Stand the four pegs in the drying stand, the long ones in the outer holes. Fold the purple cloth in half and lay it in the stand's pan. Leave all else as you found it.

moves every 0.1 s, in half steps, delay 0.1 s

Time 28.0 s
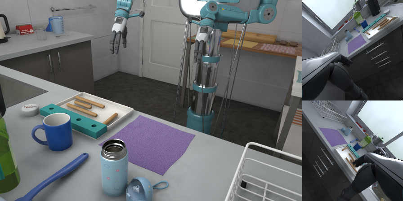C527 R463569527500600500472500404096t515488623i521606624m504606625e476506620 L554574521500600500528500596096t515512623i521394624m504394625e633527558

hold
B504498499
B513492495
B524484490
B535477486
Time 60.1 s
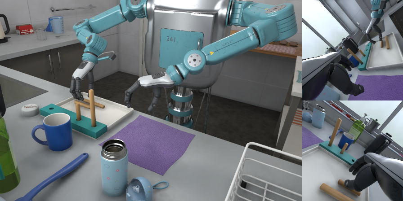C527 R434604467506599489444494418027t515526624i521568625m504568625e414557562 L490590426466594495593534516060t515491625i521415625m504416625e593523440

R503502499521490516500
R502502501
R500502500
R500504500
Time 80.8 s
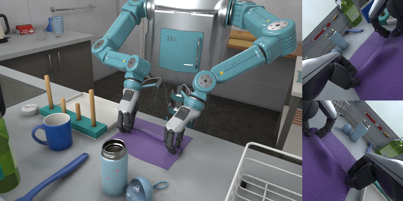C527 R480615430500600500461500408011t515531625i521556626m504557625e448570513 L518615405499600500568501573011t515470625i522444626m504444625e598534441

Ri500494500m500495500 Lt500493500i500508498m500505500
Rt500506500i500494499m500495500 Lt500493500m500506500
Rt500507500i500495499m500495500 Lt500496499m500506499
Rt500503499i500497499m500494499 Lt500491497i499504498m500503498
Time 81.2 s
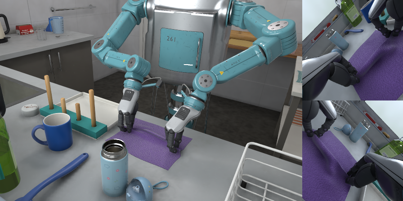C527 R480615430500600500461500408002t515534625i521550626m504552626e448570513 L518615405499600500568501573002t515466626i522450626m504448627e598534441

Rt500509498i499494498m500498499 Lt501480493i498512495m500507496
Rt501520493i498486495m500494497 Lt502471489i497517493m501509495
Rt503529488i497481491m501492495 Lt503469487i497519491m501510495
Rt503531487i497480490m501491495
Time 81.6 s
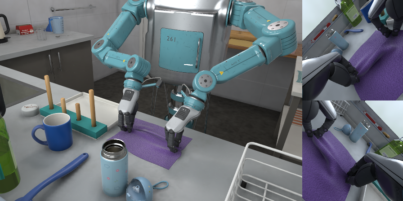C527 R480615430500600500461500408000t515535625i522550625m504550626e448570513 L518615405499600500568500573000t515465625i522451625m505449625e598534441

hold
hold
R499500502 L503500499
R499492502e492492497 L502492501
R497474501499500502500 L500474500
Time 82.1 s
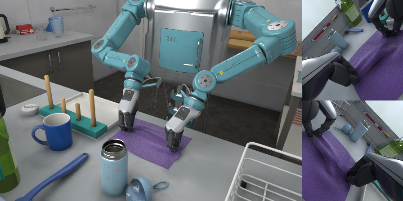C527 R480615430500600500461500408000t516535625i522550625m505550626e447569513 L518615405500600500568500573000t515465625i521451625m505449625e598534441

R496456502496500502500 L499456502496500502500
R496442507492498505500 L498440506492500505500
R494432510488498507500 L500432512488498507500
R491422513485498509500 L496424514485496509500e529470502
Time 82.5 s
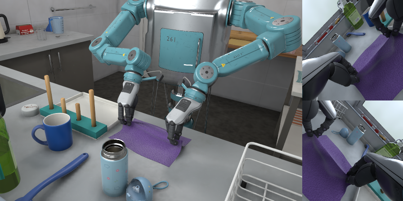C527 R480605430498600496462495408000t516535625i522550625m505550626e444566513 L518605406497600496568504573000t515465625i521451625m505449625e603529441

R490420515482496513500 L494422517481496511500e528472504
R489428514482496513500 L494426517481498511500
R490438512484498511500 L496438517482498510500
R494456510488498507500 L498458511488498507500
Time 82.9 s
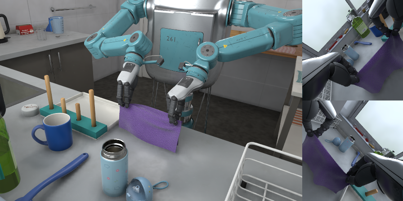C527 R477589433490598483465480409000t516535625i522550626m505550626e439563514 L516589409489598483565520573000t515465625i521451625m505449625e608525442

R496472507492498505500e487488501 L498472506492498505500
R496488502 L499486502
R497496501499500502500
hold
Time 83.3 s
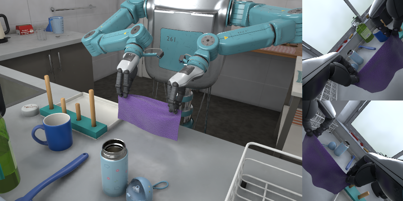C527 R476583434487597478466475409000t516535625i522550626m505550626e437561514 L516583410487597478563526573000t515465625i521451625m505449625e609524442

hold
hold
hold
hold
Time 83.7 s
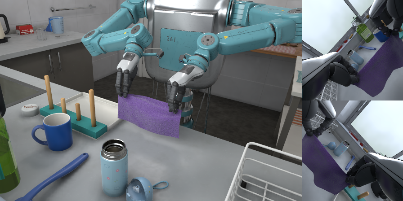C527 R476583434487597478466474410000t516535625i522550626m505550626e437561514 L516583410487597478563525573000t515465625i521451625m505449625e609524442

R491502506 L492502505
R478500512 L478500512499500502500
R457498522499500502500 L460498522497500501500e459500493
R442498532496500502500 L443498530497500501500e446500492
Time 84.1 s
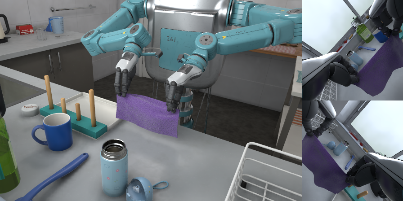C527 R475583435487597477466474410000t516535625i522550626m505550626e436561516 L514583412486596478563526573000t515465625i521451625m505449625e607525441

R425496540496500502500 L429498537496500502500e433506493
R414494545496500502500 L418496543496500502500e419510496
R410494547496500502500 L414496545494500501500e412508501
R410496547496500502500 L413496544493500503500e413508506
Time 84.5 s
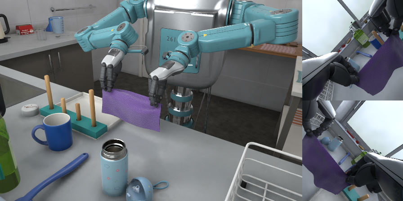C527 R458582444485595474467470410000t516535625i522550626m505550626e422558533 L497582421485596475563529572000t515465625i521451625m505449625e589526440

R411496543495500504500 L414496542493500503500e414510512
R412494541495500504500 L416496539495500504500e414510516
R412496537493500503500 L416498534493500503500e415510522
R412498534493500503500 L416498532493500503500e419510526
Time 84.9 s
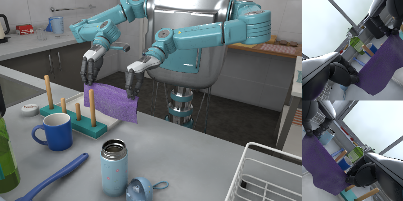C527 R442581452483594471467467411000t516535625i522550626m505550626e415554547 L481582429483594472562533571000t515465625i521451625m505449625e575527443

R416500532495500504500 L420500529492500505500e423512531
R424504530495500504500 L427504529492500505500
R437512528493500503500 L441514526492500505500e445532531
R449522527493500503500 L454522523492500505500e461546527
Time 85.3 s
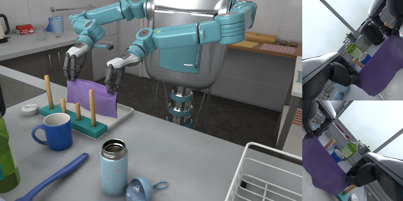C527 R423581460480592467469462413000t516535625i522550626m505550626e410545566 L462582436480592467561538569000t515465625i521451625m505449625e556532451

R469532526492500505500 L473532523492500505500e478556524
R484540528488502507500 L488538526490500505500e493560519
R502546534487502509500 L505544529486500507500e502566515
R512550536486500507500 L514548533485500509500e512570515
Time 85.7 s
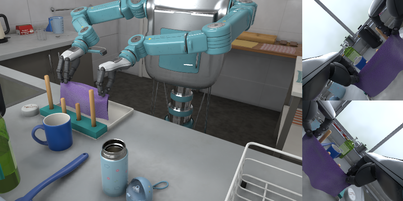C527 R418588465476589461470455416000t516535625i522550626m505550626e410544573 L457588442477589461560545567000t515464625i521451625m505449626e552544455

R520550539485500509500 L522546536485500509500e520574517
R524548541484500511500 L525546539482500510500e523580524
R524546544482500510500 L526546541482500510500e526582531
R522546543483500508500 L526546538483500508500e526580533
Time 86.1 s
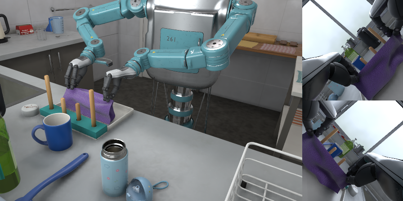C527 R422597473470582451473443422000t516535625i522550626m505550626e412547579 L461597449470582451556557561000t515464625i521451625m505449626e557560460

R524546541485500509500 L524544537483500508500e524572537
R523544538485500509500 L522542536485500509500e523562538
R519538533487500509500 L520536532486500507500e522552536
R516532527490500505500 L519532526488500507500e519546533
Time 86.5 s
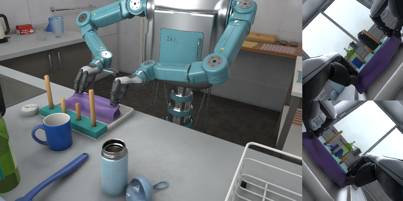C527 R427606481465573442478433429000t516535625i522550626m505550626e415553582 L466606457465574442552567554000t515464625i521451625m505449626e561574468

R511524519492500505500 L513524518492500505500e514534526
R506516513 L508514510494500501500e510522518
R503508507499500502500 L504508505497500501500
hold
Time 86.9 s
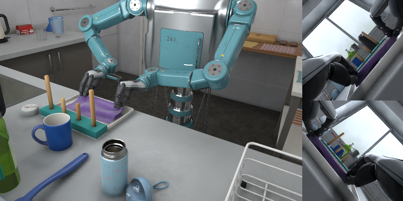C527 R429610485463570438480429432000t516536625i522550626m505550626e417555583 L468610460463570438550571550000t515464625i521451625m505449626e564579472

hold
L501500498
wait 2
R498498499t502523491i498486494m499496497 L499498497t502477491i498512495m499504497
R497496498t500505497i499504499m499509499 L498496496t501495497i500493501m499491499e504506505
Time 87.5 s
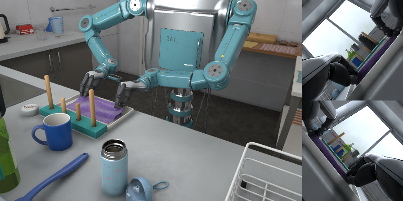C527 R429610485463570438480429432000t516536625i523550626m505551626e417555583 L468610460463569438550571550000t515464625i521450625m505449626e564579472

R498494496t499489499i499521501m499521501 L498496496t501511499i501481500m499482500e506510509
R499496494t499485500i496523500m500516500 L498496496t501516500i502479501m500485500e505510508
R499496494t499483500i498519499m500514499 L496494495t500518500i501481499m500486500e499500502
R499496494t500492500i499507499m500506499 L495494497t500509500i500491499e494492494
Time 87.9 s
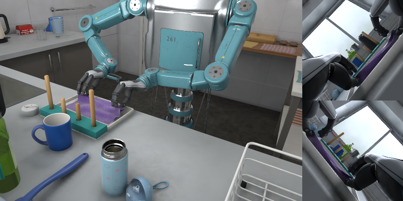C527 R428609484463570438480429432031t515524624i522571626m504569626e416555582 L467609459463570438550571550031t515477624i521430626m504431625e565580473

R500494500m500503500 L499494502500500500500t500502500i500497499m500496500
R504494505501500498500 L504494505
R505488510504500498500 L508488510504500498500
R505482515507500497500 L512482515507500497500
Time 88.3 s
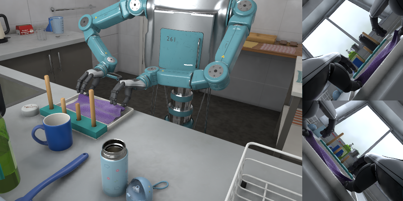C527 R429607484464571439479430431036t515521624i521573625m504573626e416553583 L468607460464570439550570551036t515479624i521427625m504427625e565579472

R503474521512500493500 L518474516512500493500
R498466525516500489500 L524468515519500489500
R486460526526500486500 L531460503527500484500
R475458524533500481500 L535458489533498481500e516478468
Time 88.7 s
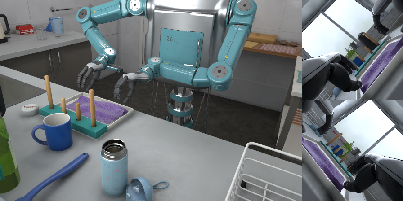C527 R428601490469580449474441423036t515521624i521573625m504572626e412541585 L473601463469581449555558559036t515479624i521427625m504427625e568578469

R458458521540500478500 L538458474538498477500e518470461
R448460519544500476500 L541458462542500475500e519468460
R445462515539500475500 L540462459538500477500e518470464
R450466511533500478500 L535468461535500479500
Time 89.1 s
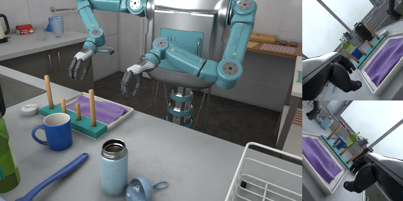C527 R419593495484595475467471410036t515521624i521573625m504572626e412518589 L482593457485595474563530572036t515479624i521427625m504427625e572572461

R460476507525502483500 L524478470526500486500
R473484504516502489500 L517486480516500489500
R486492503509500494500 L509492489509500494500
hold
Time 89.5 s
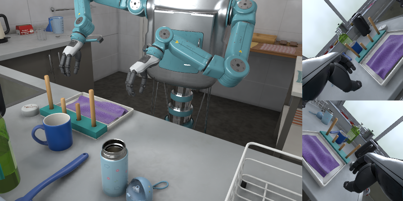C527 R413589496493599488465486407036t515521624i521573625m504572626e413511589 L486589453493599488565514575036t515479624i521427625m504427625e573569458

hold
hold
hold
hold
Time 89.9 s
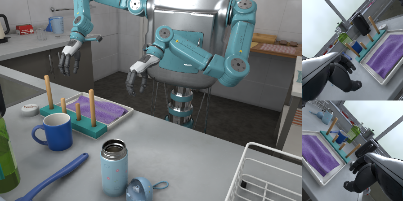C527 R413589497493599488465486407036t515521624i521573625m504572626e413511589 L486589453493599488565514575036t515479624i521427625m504427625e573569458

hold
hold
hold
hold
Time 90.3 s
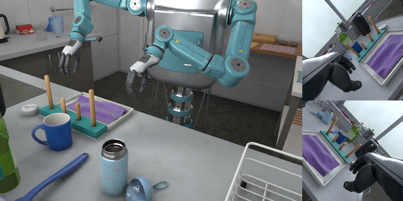C527 R413589497493599488465486407036t515521624i521573625m504572626e413511589 L486589453493599488565514575036t515479624i521427625m504427625e573569458

done
